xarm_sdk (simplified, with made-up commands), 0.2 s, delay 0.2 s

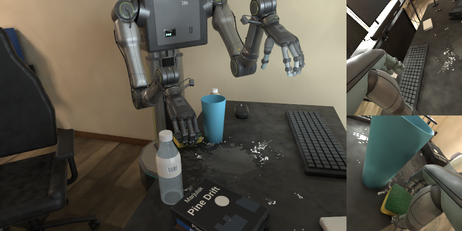R 642 -217 21, 4 2 -100, 100 -4 4, 54, tips 18 19 148, 25 91 149, 5 91 149, -15 87 145, -33 88 130. L 695 138 232, 0 0 -100, -100 0 0, 114, tips 18 13 147, 25 -124 148, 5 -124 149, -15 -125 145, -33 -123 122. Camera 1369 -561 471, -85 34 -41, 40 91 -8
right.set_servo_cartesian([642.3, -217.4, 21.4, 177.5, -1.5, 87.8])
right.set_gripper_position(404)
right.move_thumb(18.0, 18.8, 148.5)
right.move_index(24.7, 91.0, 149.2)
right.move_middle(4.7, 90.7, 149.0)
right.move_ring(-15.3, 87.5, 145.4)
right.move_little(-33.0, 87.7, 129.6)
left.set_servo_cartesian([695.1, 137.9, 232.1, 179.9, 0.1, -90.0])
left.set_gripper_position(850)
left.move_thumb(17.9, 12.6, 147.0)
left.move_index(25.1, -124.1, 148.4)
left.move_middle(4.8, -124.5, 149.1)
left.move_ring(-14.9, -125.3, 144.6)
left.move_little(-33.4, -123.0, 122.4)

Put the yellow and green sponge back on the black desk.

right.set_servo_cartesian([631.3, -203.4, 20.4, 177.7, -2.3, 82.8])
right.set_gripper_position(291)
right.move_thumb(18.0, 22.8, 147.9)
right.move_index(24.7, 89.6, 149.1)
right.move_middle(4.8, 89.8, 148.9)
right.move_ring(-15.1, 85.4, 145.2)
right.move_little(-32.9, 88.4, 129.6)
left.set_servo_cartesian([695.1, 137.9, 232.0, 179.9, 0.0, -90.0])
